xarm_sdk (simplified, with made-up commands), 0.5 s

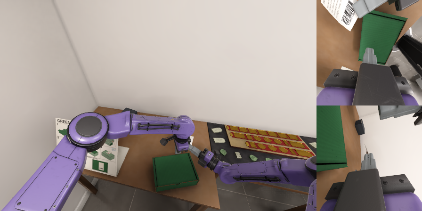R 501 -213 140, 72 69 -3, 4 -1 100, 0. L 453 -126 191, 2 1 -100, -100 -9 -2, 0. Base. Camera 136 -7 766, 78 -4 -63, -5 -100 0
right.set_servo_cartesian([501.1, -213.4, 139.8, 91.4, -1.9, 133.6])
right.set_gripper_position(0)
left.set_servo_cartesian([452.9, -126.4, 191.4, -178.6, 0.6, -84.9])
left.set_gripper_position(0)
base.move(0.0, 0.0, 0.0)

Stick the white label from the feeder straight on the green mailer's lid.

right.set_servo_cartesian([405.7, -181.9, 135.2, 91.5, -3.5, 157.5])
left.set_servo_cartesian([454.3, -127.3, 189.1, -178.2, 0.1, -84.9])
left.set_gripper_position(4)
